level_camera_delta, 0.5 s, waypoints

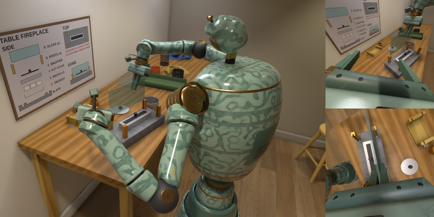R -120 530 1128, -24 91 -32, -79 0 61, 4. L -233 460 774, -26 26 93, 94 29 19, 110. Base. Camera 761, 3 50 87, 100 -6 0

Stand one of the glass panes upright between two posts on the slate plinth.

R500520500500500500496 L500500500 B500500500
